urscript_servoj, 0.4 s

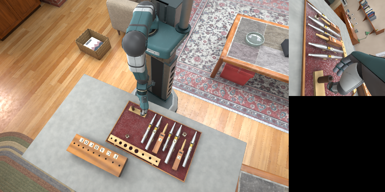R joints -30 65 132 -57 -25, 386 186 88, 21 -18 -96, 65 76 0, 30, tips 15 24 124, 21 70 125, 4 70 125. Torso joints 907. Base. Camera 693 504 1154, -33 -31 -89, -60 80 -5
servoj([-0.5204, 1.1271, 2.3113, -0.9894, -0.4427])
rq_move(175)
set_thumb([0.015, 0.024, 0.124])
set_index([0.021, 0.070, 0.125])
set_middle([0.004, 0.070, 0.125])
set_torso([0.907])
set_base([0.000, 0.000, 0.0000])

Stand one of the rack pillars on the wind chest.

servoj([-0.5198, 1.2129, 2.2506, -1.0156, -0.4428])
set_index([0.021, 0.069, 0.125])
set_base([0.000, 0.000, 0.0005])
